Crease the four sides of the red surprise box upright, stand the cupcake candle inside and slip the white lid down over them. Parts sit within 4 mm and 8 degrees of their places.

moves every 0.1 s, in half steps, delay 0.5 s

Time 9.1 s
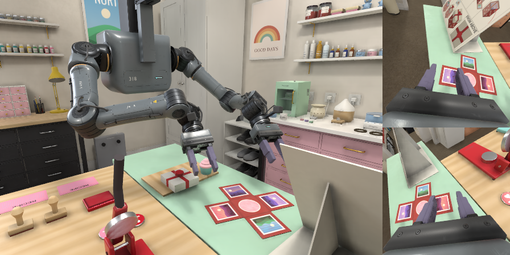C515 R509577399524561425404506474048e416542426 L569577418523562424406494467048e550546547

hold
hold
hold
hold
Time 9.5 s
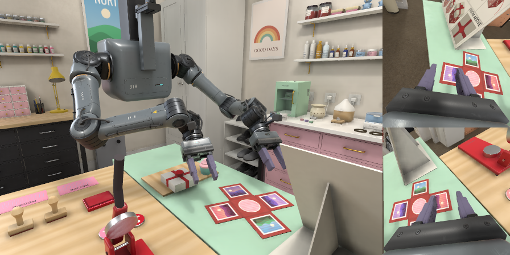C515 R509583399524562425404506474048e416552427 L569583418523562424406494467048e551555547

R509532494 L499532493
R517562489500498500500 L497562483
R519570485 L493572479
R517568486 L493566482
R511548494 L496548493500498500500
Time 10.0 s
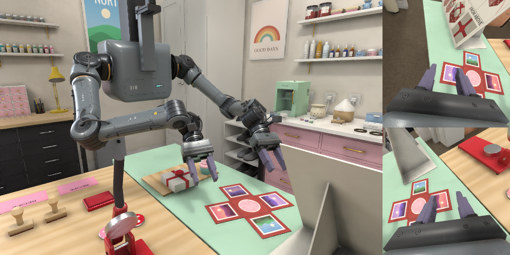C515 R509584399524561425404506474048e416553427 L569584418523562424406494467048e551556547

R506526500 L496526499
R504514501 L496514499
R504510501 L497510497
R503508503 L499508499
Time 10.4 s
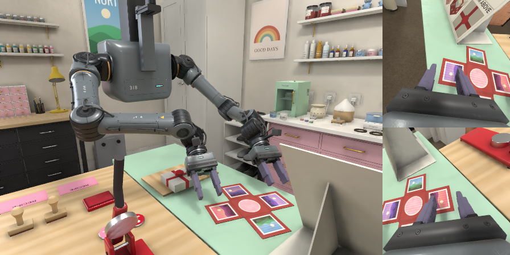C515 R512596397524561425404506474048e419543421 L568596414522562425406494467048e548557545

R504506504 L496508501
R510506504 L490506499
R514504506 L483506497
R518504507 L479506496
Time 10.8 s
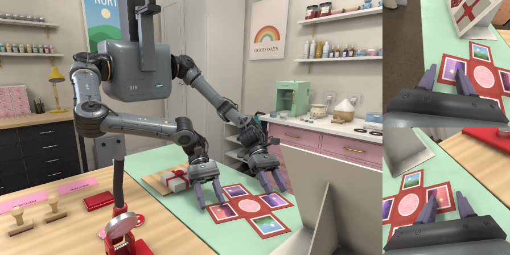C515 R513602396524561425404506474048e421540420 L567602414523562425406494466048e546559544

R518504507 L479504496
R514500506 L482500496
R511494509 L482494496
R511486509 L482486496
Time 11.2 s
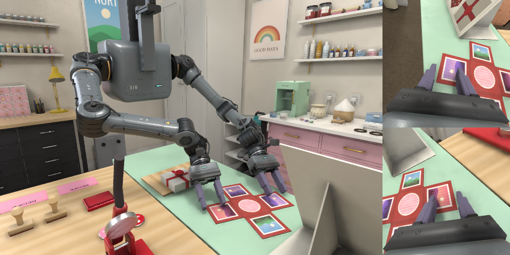C515 R515603397524561424404505474049e423540421 L567603413524561425406495466049e546559543

R510478507 L482480493
R513474507 L480478491e496502496
R514472509 L479474493e496502496
R515470510 L477474494
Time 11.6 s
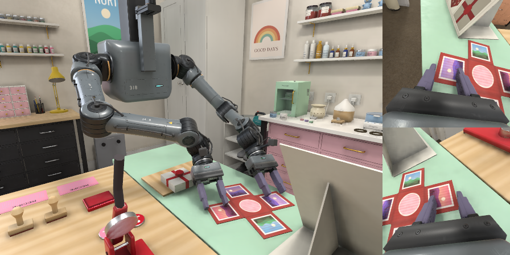C515 R516603397523561424403504474050e425540422 L566603413525562425407496465050e546560543

R514476509 L477480494
R507494507 L486498497
R499512504 L496516499
R493520501 L500524500
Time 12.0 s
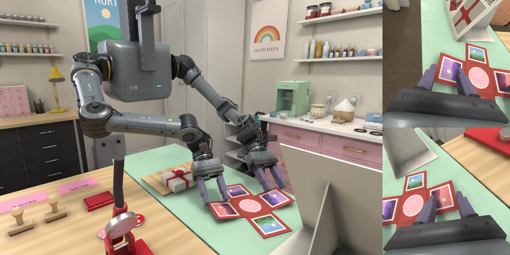C515 R516598397523561424403504474050e424541422 L565598413525562425406496465050e546559543

R489520500501496499460 L503520503500504503460
R482508496501490501460 L514512506501510501460
R472498491501484504460 L530502510503516497460
R465500487501480504460 L537498512504520496460
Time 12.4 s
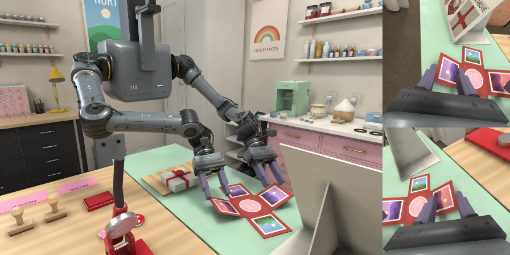C515 R517595397523561424404505474049e425541423 L565595413525562425406495465049e546559543

R463506488501480504472 L537502512504520496500
R465512490503482506500 L531512512503518497500
R472518494503486506500 L525518509503516497500
R484516496500492503500 L515516507
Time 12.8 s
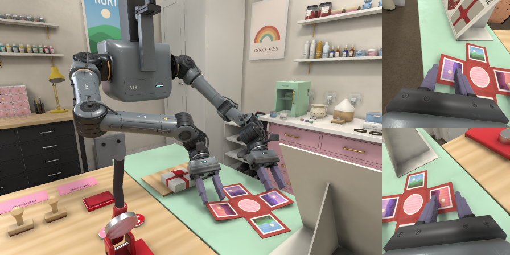C515 R514598397527562426405504469035e421540420 L567598414520562424405495470034e547558543

R494510497499496501500 L508508503501504499500
hold
R500502500 L500502500500500500500
hold
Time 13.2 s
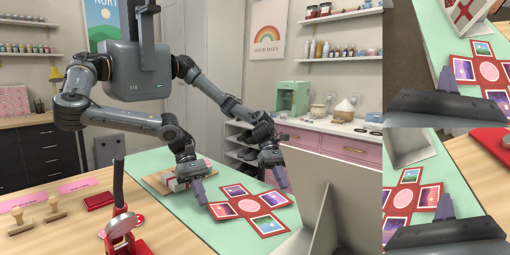C515 R506600394534564431410501456000e411532413 L575600416512564424401499484000e551554544

hold
hold
hold
R507502504 L489502497
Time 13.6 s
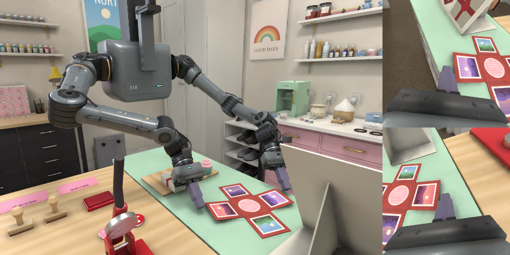C515 R505602394536564432412500453000e409530412 L576601417510564424401500488000e552552543

R514504509 L479502496
R517502509500502500500 L479502496
R516500504 L484500496
R513496504500498500500 L490496496500502500500
R510490504501492499500 L487490498
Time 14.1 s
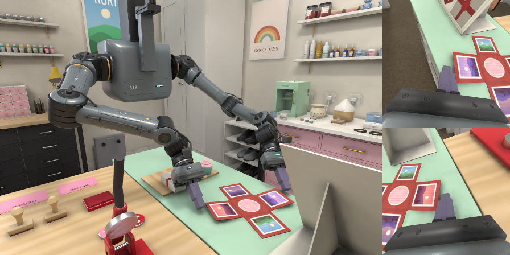C515 R505602394536564432412500453000e409530412 L576602417510564424401500487000e552553543

R508484503501486499500 L480484503499506501500
R508480503501482499500 L476482507
R511476503501472499500 L472482511501510501500
R511476503501462499500 L466482514501516501500
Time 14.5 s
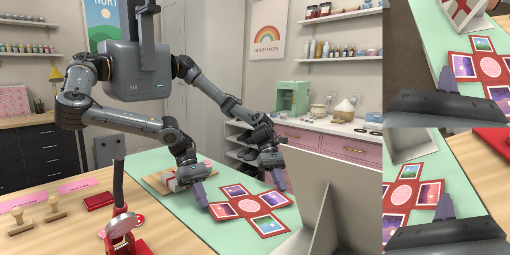C515 R508602395535564432411499454000e412531413 L573602416511564424401500487000e551554543

R513476502503454500500 L462480512503518503500e506496509
R516476502504450501500 L459482515506518503500e504496504
R518476504506450503500 L457482514507516501500
R520478506506448506500 L457484511508516500500
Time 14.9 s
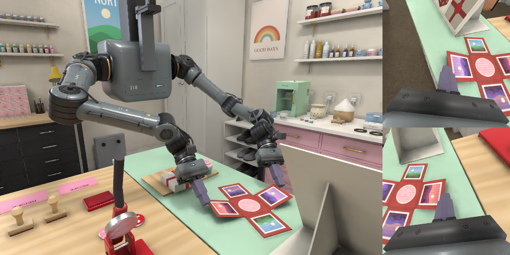C515 R509599395542564436417499445000e410527411 L571598417509564424401501489000e552553545

R523482506504448507500 L458486505510516501500
R524484504504452507500 L458490502510516501500
R525486506504454507500 L459492498510516501500
R527486510503456509500 L462496495510518501500
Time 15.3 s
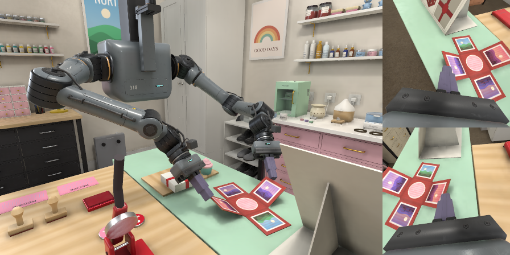C515 R511593394559566454439499420000e402515406 L565593421500566425400501500000e554552547

R524490513503462509500 L465498493510520499500
R524492516503466509500 L469500491510520499500
R520496517500470508500e540482506 L469502488510522499500
R520498517500474508500e544480507 L472504488510524499500
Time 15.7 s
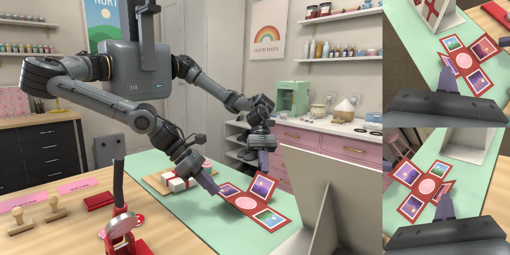C515 R516589394568571480472499404000e399508405 L558588422493571430401501511000e556548545

R518500519500476508500 L476506490510524499500
R517502517500480506500 L479508493509520497500
R508506511500488503500 L486508497504512499500
R500508506499496501500 L491508503503504500500
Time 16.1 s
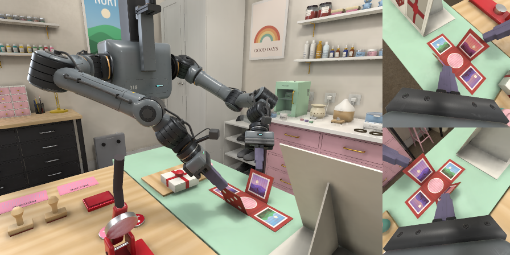C515 R522585396566575500499500400000e406504406 L552585419484575435403501524000e556544538

hold
hold
R518510516501498493500
R537514529503496486500
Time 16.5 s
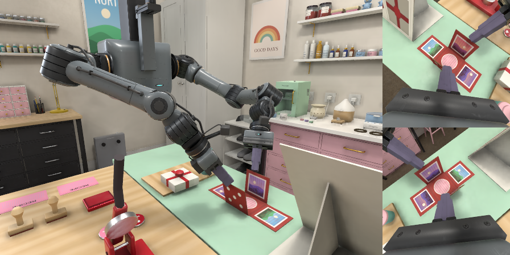C515 R526584399562578510515501401000e414501407 L548584416476578442408501539000e555538529

R537532531503498483500
R527552527503500480500
R522552520503500477500
R518550507504500479500
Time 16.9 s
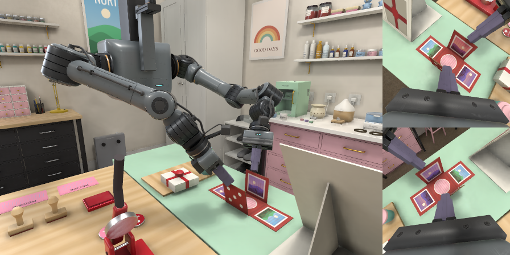C515 R526584399562578510516500401000e414500408 L548584416476578442408500539000e555538528

R508546500503500483500
R499538501502500484500
R493530501501502490500
R491524506500502494500
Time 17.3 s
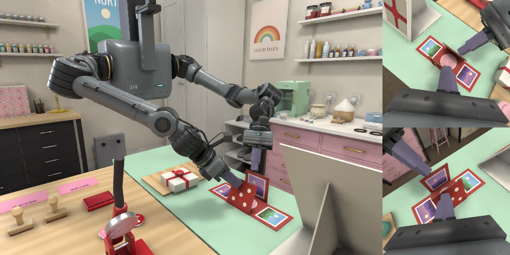C515 R534591405572568514518500402000e416509408 L548584416476578442408500539000e555538528

R496512504500500497500
hold
hold
R497504503
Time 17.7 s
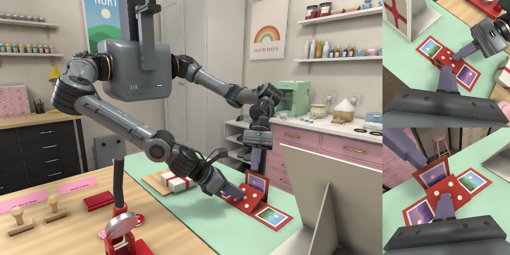C515 R536600405580557515518500402000e415520410 L548584416476578442408500539000e555538528

hold
hold
hold
hold
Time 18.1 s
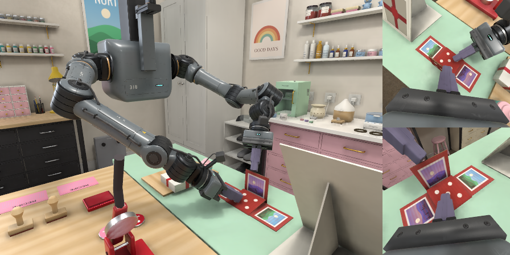C515 R535601406582556515518500402000e414523411 L548584416476578443408500539000e555538528

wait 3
R499502501
R501492499499500507500
R501478496497500517500
R501460499497500523500
R493450501496500527500
R476446493494500528500
R466448480494500531500
R468462476495500532500
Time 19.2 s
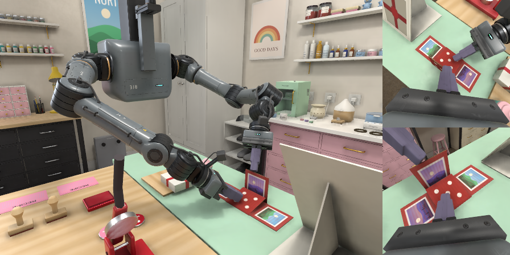C515 R535600405580559514518500402000e414522411 L548584416476578442408500539000e555538528

R479476479494498531500
R492488489496498527500
R501494499497498520500
R501502501497498511500
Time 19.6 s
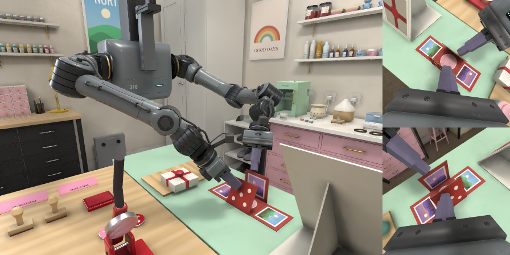C515 R532589404566574512518500402000e417509409 L548584416476578443408500539000e555538528

R500508500
hold
hold
hold
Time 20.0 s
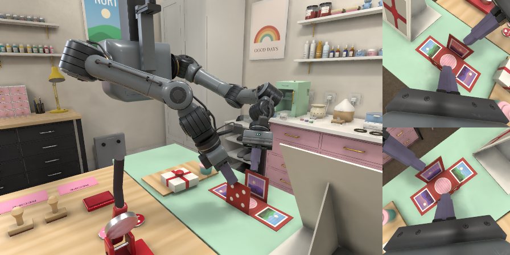C515 R529584400549587509518500402000e424498411 L548584416476578443408500539000e555538528

L492510494494504503500
L483516486489506506500
L476530481484504507500
L472544480482502510500
L476550481479500510500
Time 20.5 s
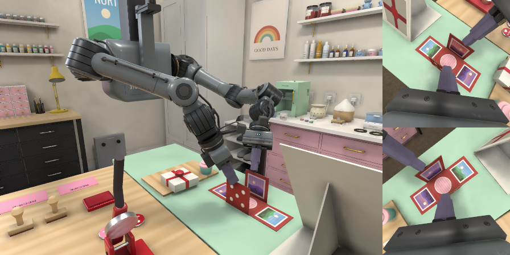C515 R529584400546588509519500402000e428496413 L548584416476578443408500539000e555538528

L487550482480498508500
L497544491483500508500
L500536500486500506500
L501530507491500503500e489528517
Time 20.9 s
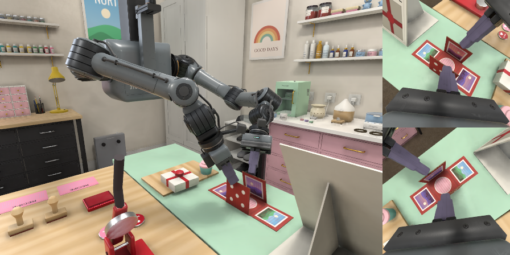C515 R529584400546588509519500402000e428496413 L545587413471572437409500542000e553541529

L497524508494500503500e491522511
R497506500 L497514506
hold
hold
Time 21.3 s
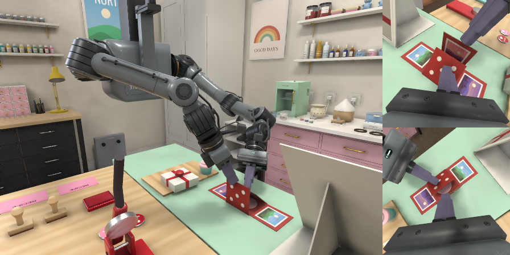C515 R529584400546588509519500402000e428496413 L541597409466560428409500542000e549549532

hold
hold
hold
hold
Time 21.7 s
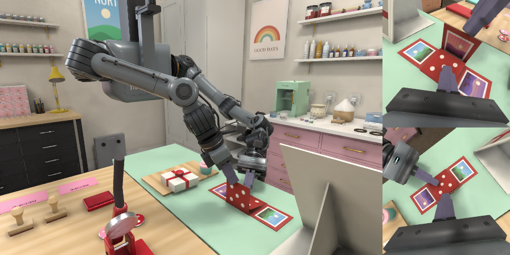C515 R529584400546588509519500402000e428497413 L541601410465556425409500542000e548554535

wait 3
L501496501503500500500
L507486501506500497500
L510476504509500494500
L511472511510500496500
L521472524507500499500
L532474536
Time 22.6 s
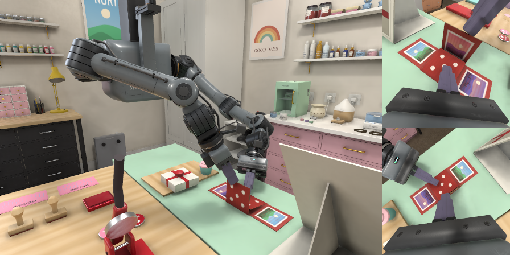C515 R529584400546588509519500402000e428497413 L541601411465556425409500542000e548554535

R499502501 L541484539
R499494501 L546494539500496500540
R500482500 L549494544501480499540
R503472500500504500526 L549490553503460500540
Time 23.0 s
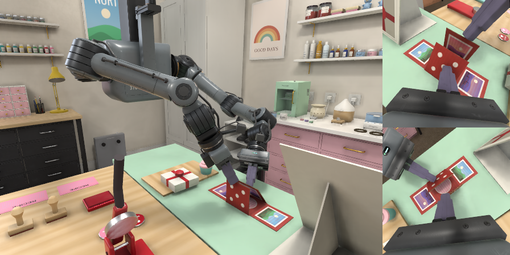C515 R529584400546588509519500402000e428497413 L544596412467561428409500542000e550550534

R515476507497522494500e494486497 L549494561503450500540e495530592
R531482514496544487500e496494499 L543502567503450500540
R539490517496554484500e504510501 L540506570501450499532
R542498517494554486500 L538506567501452499500
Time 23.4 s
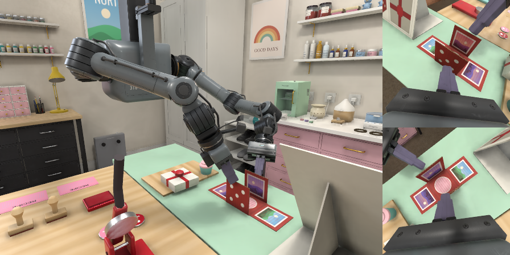C515 R529583400546588509519500402000e428496413 L554593421470562428408500538000e555548541

R542502517494554486500 L528504551500464500500
R541502516494556486500 L518504530500478500500
R539502517494556486500 L508502514500488500500
R537502517493554484500 L506502506500494500500
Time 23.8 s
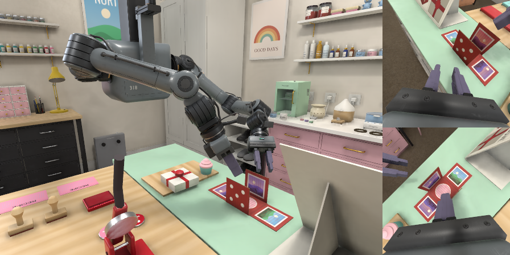C515 R533578402552585496496497400005e427494412 L564592435498564423400500503038e555554560

R532502516494548486500 L503502503
R528502514494542489500
R521502510496532493500
R514502509497522494500
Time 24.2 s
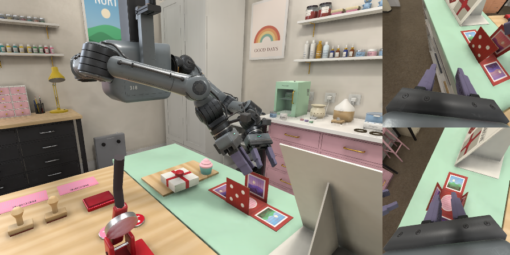C515 R543578406554579470455496411026e434498416 L569593445516564425402500479048e553555573

R506502503497512497500
R501500501500506500500
R501500499500502500500
hold
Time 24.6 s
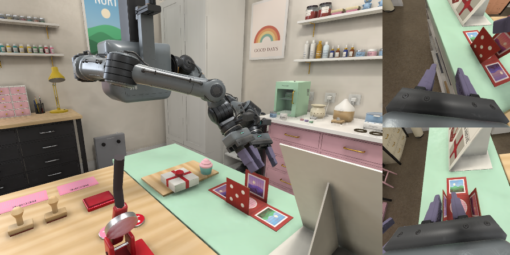C515 R550579409547572449427499432026e447504425 L570593445518564425403500477048e553556573

hold
hold
R500514500
R501530501
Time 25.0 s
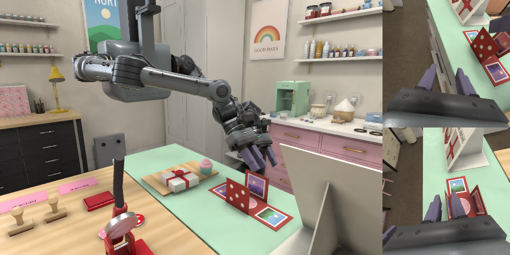C515 R551579410543571444421500438026e451506430 L570593445517564425403500477048e553556573

R501538501
R500536500
R500522500
hold
